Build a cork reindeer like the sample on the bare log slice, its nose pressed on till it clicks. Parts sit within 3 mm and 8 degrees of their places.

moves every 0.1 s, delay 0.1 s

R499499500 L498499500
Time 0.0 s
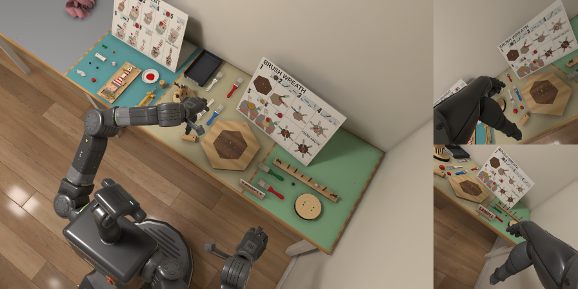C568 R522798275500600500557500582096t515488623i521606624m504606625r487607622l472604602e484772184 L480777382500600500443500418096t515512623i521394624m504394625r487393622l472396602e397767375

Rt500499499i500502499
Rt500492497i500509496m500505498r500503499
Rt498485492i500517490m500513493r500510495l499505497
Rt499481487i500522484m500518487r500515490l499511492
Rt500484487i500517487m500517486r500516488l498517485
Ri500509491m500512490l499513488
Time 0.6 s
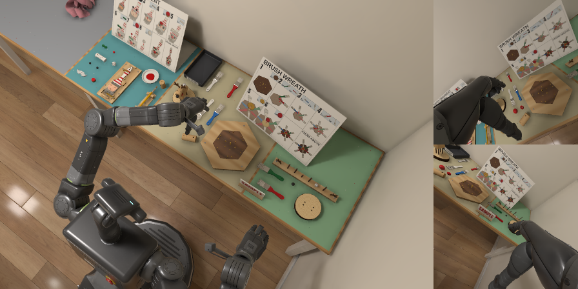C568 R523798275500600500557500582096t514477618i521616619m504615621r487613618l471607600e484772184 L480777382500600500443500418096t515512623i521394624m504394625r487393622l472396602e397767375

Rt501495495i500504495r500508493
Rt501498498i500501498r500506495l499504495
Rt500501501i500498501m500499501r500501499l500501498
Rt500507507i500492507m500493506r500495504l502495505 L492499499
Rt500510508i500492507m500492507r500493506l501497503 L481499498e481493505
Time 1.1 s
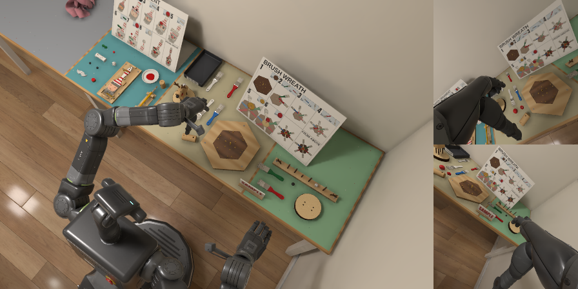C568 R523798275500600500557500582096t515464607i521629607m504630609r487630605l470622587e484772184 L480777382500600500443500418096t515512623i521394624m504394625r487393622l472396602e397767375

Ri500496502m500497501l500499501 L467498498e468493510
Rt500499499i500498501m500498501r500499501l500499501 L454497498e456492512
Rt500500499i500497502m500496503r500496503 L447498498e451495512
Rt500501500m500496504 L444499497e446492507
Ri500498502l500501499 L444499497e446494504
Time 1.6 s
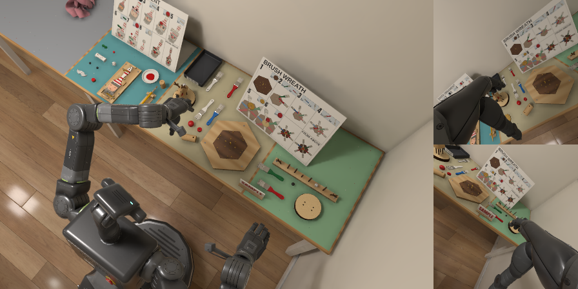C568 R522798275500600500557500582096t515471613i521622613m504623614r487623611l472616594e484772184 L466777382500600500443501418096t515512623i521394624m504394625r487393622l472396602e380764380

Rt500501501m500499501 L445498497e450499503
L444499497
R498499500t500501501 L444499497
Rt500502501i500498501m500499500 L445498497
Rt500513506i500491504m500495502 L446498497
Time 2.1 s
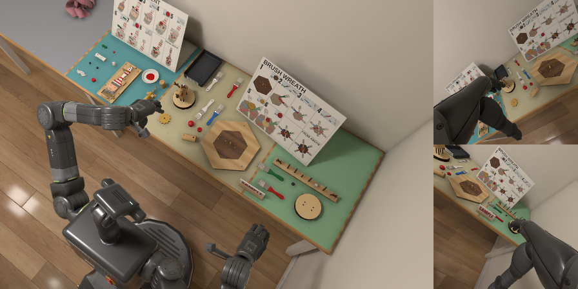C568 R522798275500600500557500582096t515474615i521619616m504620617r487620614l472615594e484772184 L435777380500600500443501418096t515512623i521394624m504394625r487393622l472396602e354765382

Rt500500501i501500500m501500500 L455499498
Rt500497499i500503499m500501500 L467499498
L481499499
hold
hold
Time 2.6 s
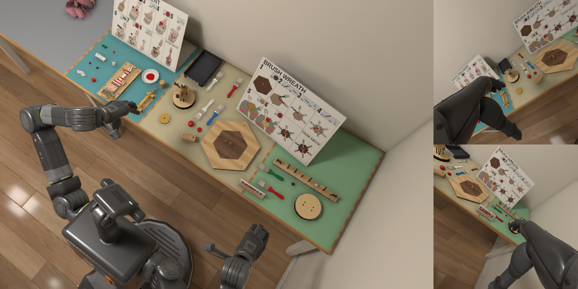C568 R522798275500600500557500582096t515475616i521619617m504619618r487620614l472615594e484772184 L415777379500600500443500418096t515512623i521394624m504394625r487393622l472396602e338771381

hold
hold
hold
R499498500 L499499501
hold
L499499500
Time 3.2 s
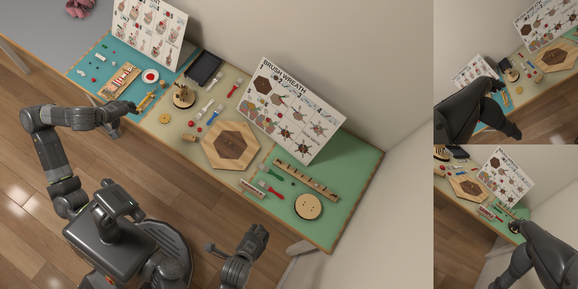C568 R522798275500600500557500582096t515475616i521619616m504619618r487620614l472615594e484772184 L415777379500600500443500418096t515512623i521394624m504394625r487393622l472396602e338771381

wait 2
L499499500
B502502501
B507507504
B515515508
B522522512
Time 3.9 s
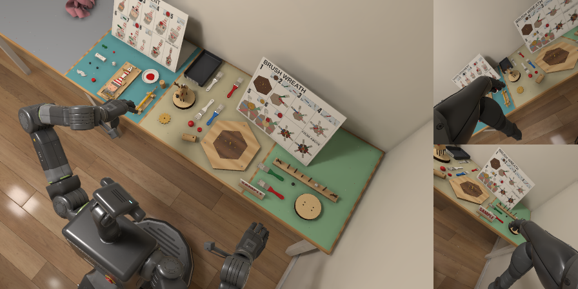C568 R522798276500600500556500583096t515475616i521619616m504619618r487620614l472615594e484772186 L414776380500600500444500417096t515512623i521394624m504394625r487393622l472396602e337771383

B529530516
B535536519
B540540521
B544544524
B547548526
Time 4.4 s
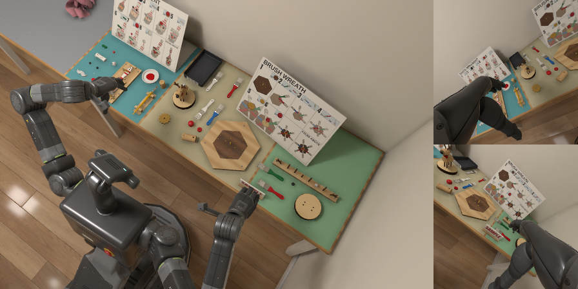C568 R515798310500600500551500586096t515475616i521619616m504619618r487620614l472615594e484771213 L401777407500600500449500414096t515512623i521394624m504394625r487393622l472396602e325771401

B548550526
B548550526
B548550527
B545547526
B544545524
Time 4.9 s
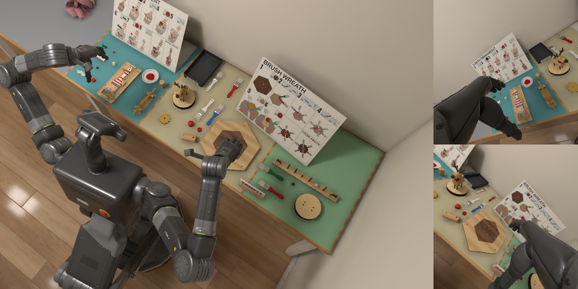C568 R504798353500600500543500590096t515475616i521619616m504619618r487620614l472615594e481772256 L381777439500600500457500410096t515512623i521394624m504394625r487393622l472396602e305771428

B539540521
B535535519
B528528516
B522522512
B514514507
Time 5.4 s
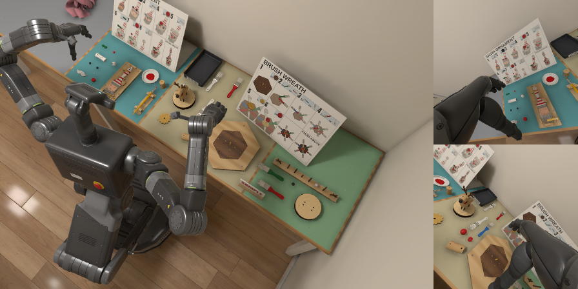C568 R490798390500600500535500594096t515475616i521619616m504619618r487620614l472615594e475772290 L361777467500600500464500407096t515512623i521394624m504394625r487393622l472396602e287770448

B507507503
hold
hold
hold
hold
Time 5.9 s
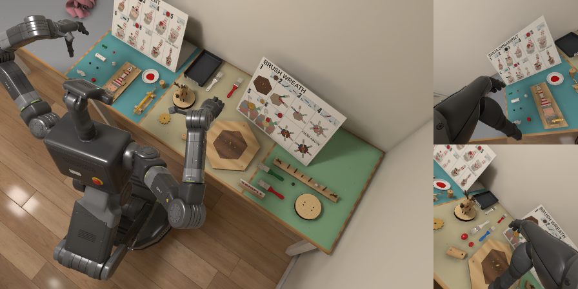C568 R488798394500600500535500594096t515475616i521619616m504619618r487620614l472615594e474772297 L359777469500600500465500406096t515512623i521394624m504394625r487393622l472396602e283770452

hold
hold
hold
R509502493500502500500
R519506486500504500500
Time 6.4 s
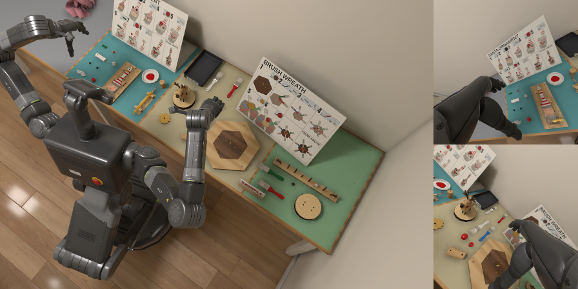C568 R488798394500600500535500594096t515475616i521619616m504619618r487620614l472615594e474772297 L359777469500600500465500406096t515512623i521394624m504394625r487393622l472396602e284771452

R530510477500507500500
R537512472500508500500
R543513469500509499500e498525486
R544514469500509499500e499524488
R544515469500509500500
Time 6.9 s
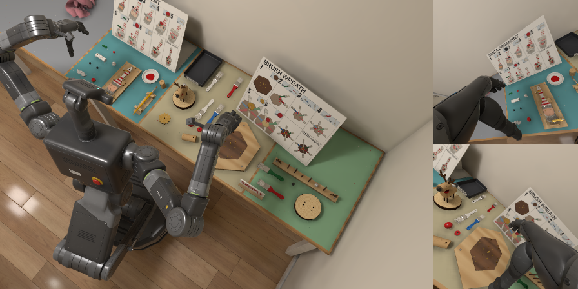C568 R504803383500600500545500589096t515475616i521619616m504619618r487620614l472615594e472780291 L359777469500600500465500406096t515512623i521394624m504394625r487393622l472396602e284771452

R544515468499510500500
R543514469499510499500
R543514469499509499500
R544514468500509499500
R544514468500510499500
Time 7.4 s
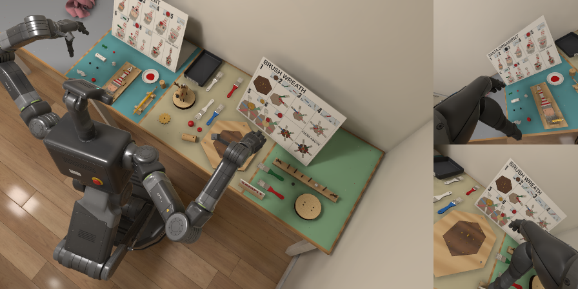C568 R529812365499600500560500580096t515475616i521619616m504619618r487620614l472615594e470786287 L359777469500600500465500406096t515512623i521394624m504394625r487393622l472396602e284771452

R543514469499510499500
R543513470499509499500
R544514469500509499500
R543514469500509499500
R543514469500510499500
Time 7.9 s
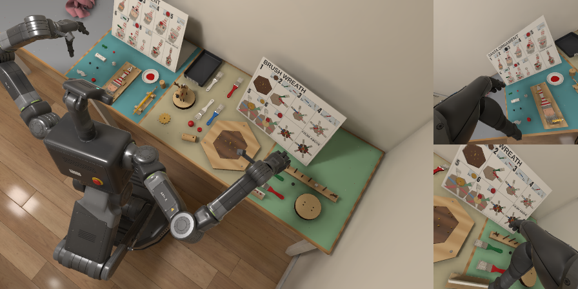C568 R552820349499600501573500569096t515475616i521619616m504619618r487620614l472615594e473790288 L359777469500600500465500406096t515512623i521394624m504394625r487393622l472396602e284771452

R543513470499510499500
R543513470499509500500
R543514469499509500500
R543514469500510499500
R543514469500510499500
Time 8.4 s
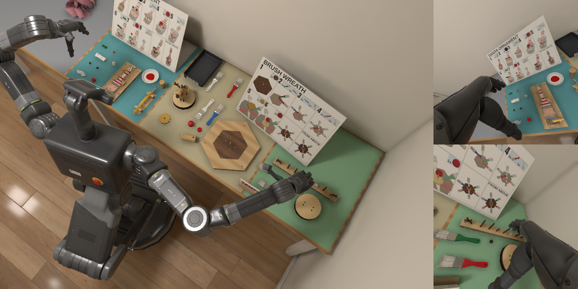C568 R574828333499600500583501556096t515475616i521619616m504619618r487620614l472615594e482793294 L359777469500600500465500406096t515512623i521394624m504394625r487393622l472396602e283771452

R543513469500509499500
R540513473499508499500
R528515481499506499500
R514516491499504499500
R505509497
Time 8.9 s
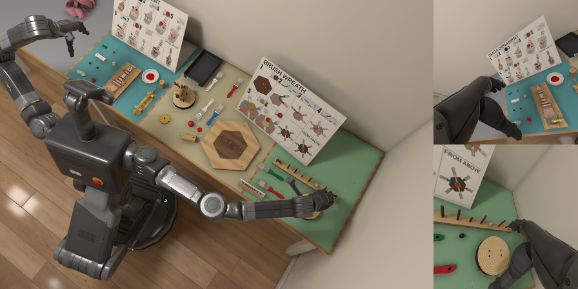C568 R592836319499600500590501544096t515475616i521619616m504619618r487620614l472615594e495799307 L359777469500600500465500406096t515512623i521394624m504394625r487393622l472396602e283771452

hold
R499498500
hold
hold
hold
hold
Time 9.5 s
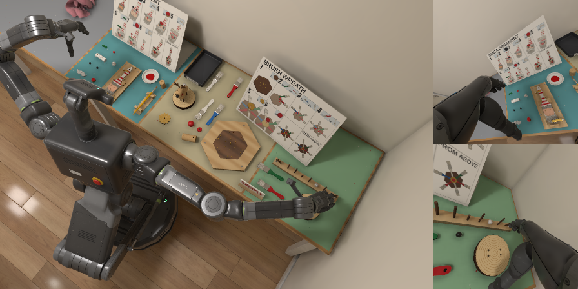C568 R593838319500600500590500543096t515475616i521619616m504619618r487620614l472615594e496800308 L359777469500600500465500406096t515512623i521394624m504394625r487393622l472396602e283771452

hold
hold
R499498501
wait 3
R499507501
R499515501
R499520501
R499521501
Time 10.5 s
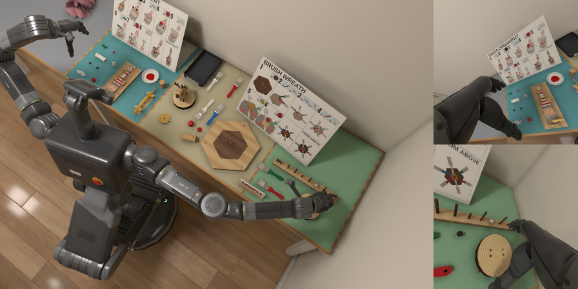C568 R593842319500600500590500543096t515475616i521619616m504619618r487620614l472615594e496801307 L359777469500600500465500406096t515512623i521394624m504394625r487393622l472396602e283771452

R499519501
R499516501
R499514500
R499512500
R499506500
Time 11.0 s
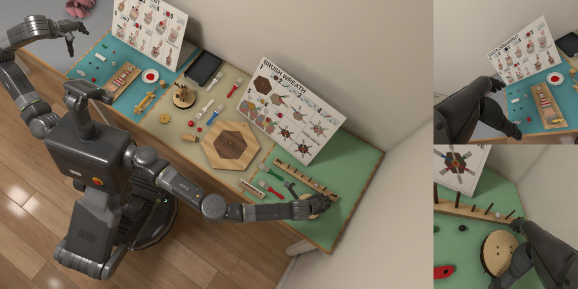C568 R593852319500600500590500543096t515475616i521619616m504619618r487620614l472615594e495804306 L359777469500600500465500406096t515512623i521394624m504394625r487393622l472396602e283771452

hold
hold
hold
R499499500t500505503i500493505m500494504r500495504l500495504
Rt500511507i500487508m500489507r500489507l500490508
Rt500511506i500486507m500488506r500488507l500490507
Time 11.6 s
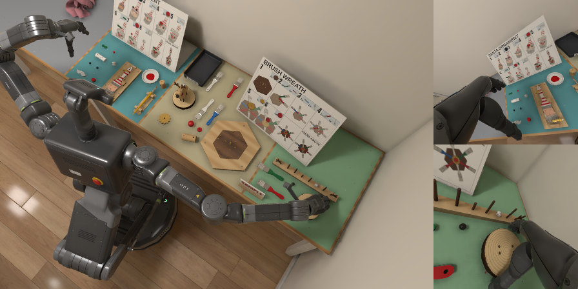C568 R593853319500600500590500543096t515476616i521618618m504618619r487619615l472614595e495805306 L359777469500600500465500406096t515512623i521394624m504394625r487393622l472396602e283771452

Rt500509504i500491504m500495503r500494503
Rt500503501i500498500r500495502l500497502
Rt500507502i500497501r500495501l500498501
Rt501511503i500494502m500499499
Rt501515504i500493502m500497500
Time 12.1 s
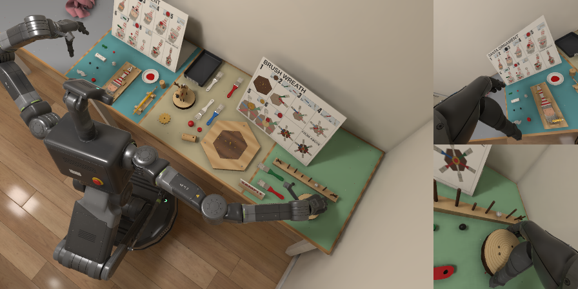C568 R593853319500600500590500543096t515485622i521608623m504608624r488604622l473602603e495805306 L359777469500600500465500406096t515512623i521394624m504394625r487393622l472396602e283771452

Ri500493502m500498500
Rt500513503
hold
Rt500511503
Rt500508502i499495502m500501500
R499499500t500505502i499496502
R498497500500502500500t501504502i499497501m500502500
R495495501500506500500
R490496502500514500500t501509503i499495502m500499500
R485497503500521500500t501513504i500494502m500498500
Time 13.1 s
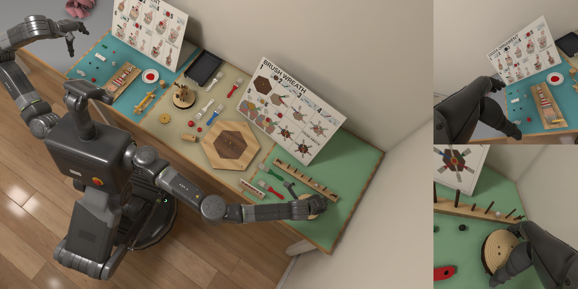C568 R593852319500600500592500540096t515484622i521607624m504608624r488603622l472602603e494804304 L359777469500600500465500406096t515512623i521394624m504394625r487393622l472396602e283771452

R482498504500524500500t500513503m500498500
R483499504500523500500t500513504i500492503m500497501r500499500l500499501e486470493
R488502504501517500500t500511503i499491503m500496501r500498501
R493503503501510500500r501497501
hold
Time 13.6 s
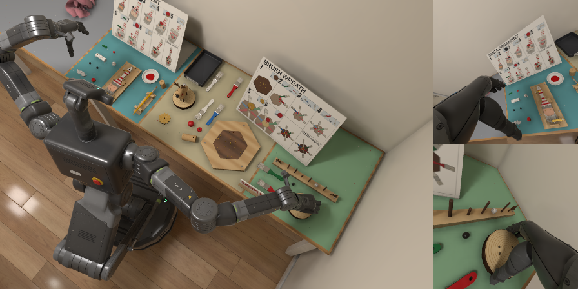C568 R586852321500600499600500507096t515488623i521607624m504607624r487604622l472602604e487791299 L359777469500600500465500406096t515512623i521394624m504394625r487393622l472396602e283771452

Rr501499500
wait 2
Rt501506502i499496501m500498500r500499500
Rt500499500i500501500m500499500r500499500
Rm500501500r500501500l500501500
Rt500499499i500502499m500502499r500502500l500502499
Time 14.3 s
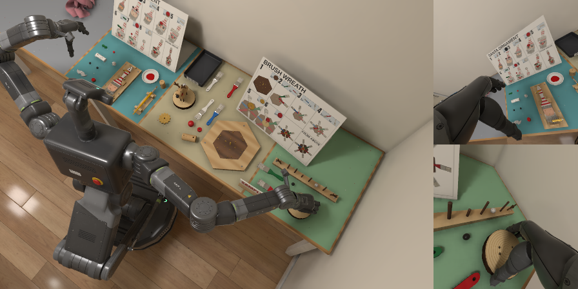C568 R585852321501600500600499501096t514486622i521607624m504607624r487604622l472601604e486790299 L359777469500600500465500406096t515512623i521394624m504394625r487393622l472396602e284771452

R499501500t500499499i500503498m500503498r500503500
Rt500497499i500503498m500503498r500503499l500503498
Rt500492495i500510493m500509495r500509495l500511492
Rt503488492i500512491m500509494r500511493
Rt498493495i500512491m500507496
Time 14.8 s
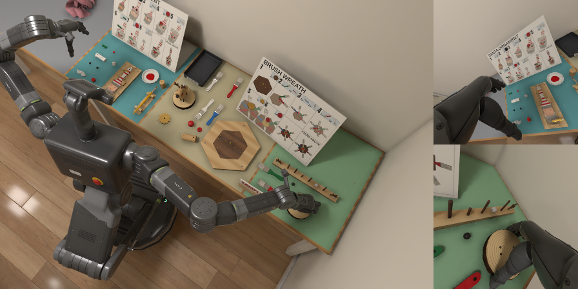C568 R585853321500600500600500501096t514482621i521609623m504611622r487608621l473602603e486791299 L359777469500600500465500406096t515512623i521394624m504394625r487393622l472396602e283771452

Rt500499498i500503497r500506496
Rt500502501i500499501
Rl499504497
hold
Rl499504497
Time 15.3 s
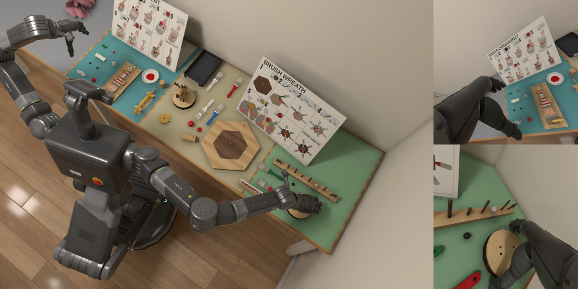C568 R585853321500600500600500501096t515475616i521619616m504619618r487620613l473611598e486791299 L359777469500600500465500406096t515512623i521394624m504394625r487393622l472396602e283771452

R499493500l499504497
R499484500
R499474500
R499469500
R499469499
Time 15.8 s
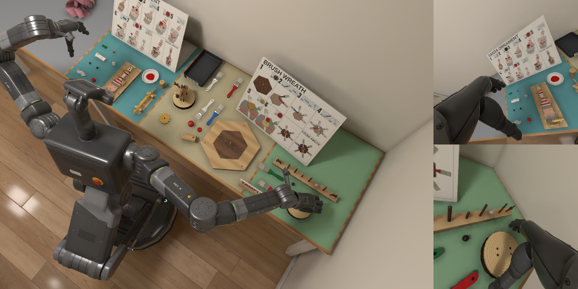C568 R585849321500600500600500501096t515475616i521619616m504619618r487620613l472615594e486789298 L359777469500600500465500406096t515512623i521394624m504394625r487393622l472396602e283771452

R499473499
R499481500
R499490501
hold
hold
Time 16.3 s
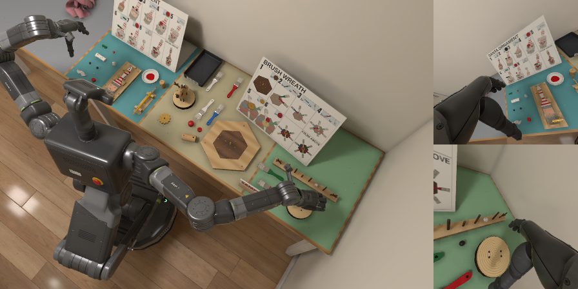C568 R585837321500600500600500501096t515475616i521619616m504619618r487620613l472615594e485787299 L359777469500600500465500406096t515512623i521394624m504394625r487393622l472396602e283771452

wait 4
Ri499499501m500499500
Rt500503502i498496503m500483503r500491503l500499500
Rt503507505i496492506m501447492r500457503l501479511
Rt501510506i495489506m502433470r502428478l504443506
Rt500510505i496490505m502450457r503437453l507429477
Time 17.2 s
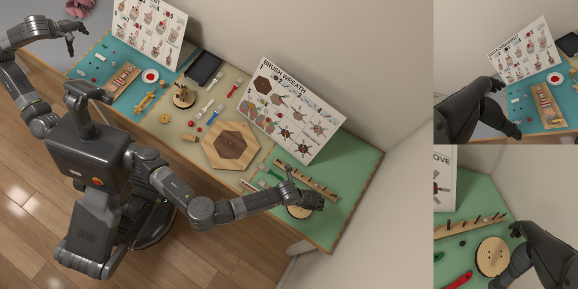C568 R585837321500600500600500501096t517479619i518614620m504579615r487589618l473601603e485787299 L359777469500600500465500406096t515512623i521394624m504394625r487393622l472396602e283771452

Rt498507503r504468457l506452455
Rm501495488r501493479l503484462
Rm500498495r500499495l501499486
Rr500500495l500500495
hold
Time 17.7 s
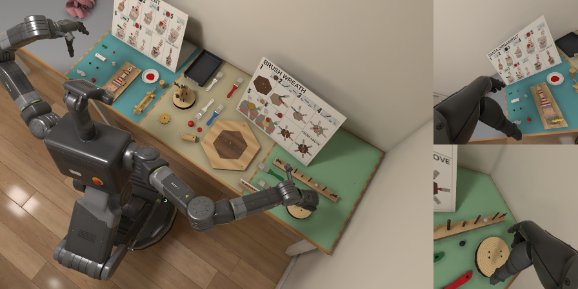C568 R585837321500600500600500501072t515488623i515606624m506544576r490540570l479539562e485787299 L359777469500600500465500406096t515512623i521394624m504394625r487393622l472396602e283771452

Rl500500498
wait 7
R499498502500501500500t500502501i500492502
R498497505t500508502i500486502
R498497507t500512501i500484501
R498497507t500513501i500488500
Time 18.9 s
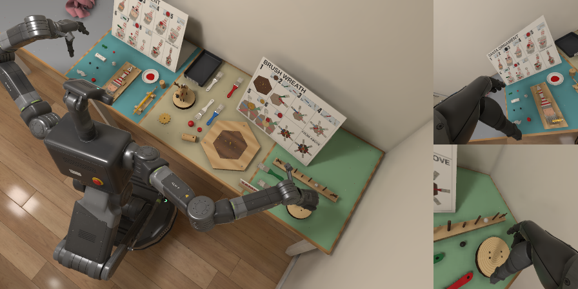C568 R585837321500600500600500501068t515489623i515601625m506543575r490540567l478539560e485786299 L359777469500600500465500406096t515512623i521394624m504394625r487393622l472396602e283771452

R498497507i500490500
R497496507500501500500i500488500
R497496506t500503498i500489500
R498496506t500507499i500488500
R498497506t500510500i500489500
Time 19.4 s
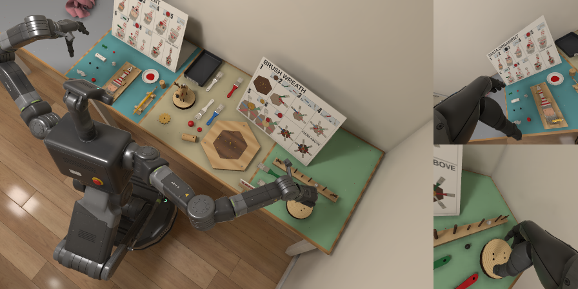C568 R584836325500600500600500500040t515505625i515577626m506543575r490540567l478539560e485785300 L359777469500600500465500406096t515512623i521394624m504394625r487393622l472396602e283771452

R498497507t500511500i500494500
R498497507t500511500i500496500
R498496507500501500500t500511500
R498497507t500504500
R498497507t501509498i501489497m500500498r500501498l501500499
